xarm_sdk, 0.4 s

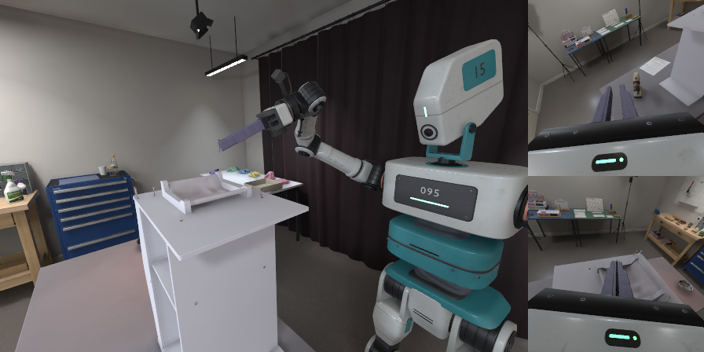R 685 -226 663, 87 -24 -43, -27 -96 0, 2. L 481 386 590, 86 -14 -48, -24 -96 -14, 18. Base. Camera 870 299 703, -48 -85 -22, -87 50 -3
right.set_servo_cartesian([685.0, -226.0, 663.5, 179.7, -64.7, -15.1])
right.set_gripper_position(16)
left.set_servo_cartesian([481.3, 385.5, 589.7, -163.4, -59.7, -28.3])
left.set_gripper_position(122)
base.move(0.0, 0.0, 0.0)

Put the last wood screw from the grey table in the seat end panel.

right.set_servo_cartesian([736.5, -213.3, 647.7, 179.7, -64.7, -15.2])
right.set_gripper_position(3)
base.move(0.1, 0.0, 0.0)
